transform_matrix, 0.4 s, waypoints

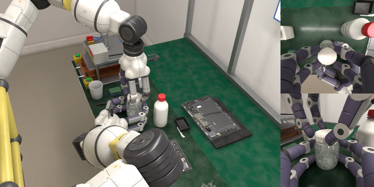R 663 262 48, 82 55 -18, 56 -83 0, 70, tips 29 -48 234, 29 47 234, -29 46 234, -29 -50 234. L 666 265 124, 0 0 -100, -4 -100 0, 44, tips 30 35 233, 29 -35 233, -29 -33 233, -29 33 233. Camera 316 -658 998, 29 70 -66, 92 -38 0
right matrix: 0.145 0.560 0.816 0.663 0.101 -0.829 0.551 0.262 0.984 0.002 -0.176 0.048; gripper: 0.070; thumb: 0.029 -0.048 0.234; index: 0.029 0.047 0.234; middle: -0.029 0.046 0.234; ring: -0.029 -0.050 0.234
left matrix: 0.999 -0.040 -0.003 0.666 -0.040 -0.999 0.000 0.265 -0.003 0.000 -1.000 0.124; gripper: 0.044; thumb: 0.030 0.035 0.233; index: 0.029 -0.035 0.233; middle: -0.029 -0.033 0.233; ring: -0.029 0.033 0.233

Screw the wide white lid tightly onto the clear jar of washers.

right matrix: 0.144 0.560 0.816 0.663 0.100 -0.829 0.551 0.262 0.984 0.002 -0.176 0.048; gripper: 0.055; thumb: 0.029 -0.019 0.226; index: 0.029 0.006 0.221; middle: -0.029 0.004 0.220; ring: -0.029 -0.008 0.221
left matrix: 0.999 -0.039 -0.002 0.666 -0.039 -0.999 -0.001 0.266 -0.002 0.001 -1.000 0.123; gripper: 0.021; thumb: 0.029 0.007 0.223; index: 0.029 0.006 0.217; middle: -0.029 0.006 0.217; ring: -0.029 -0.007 0.217
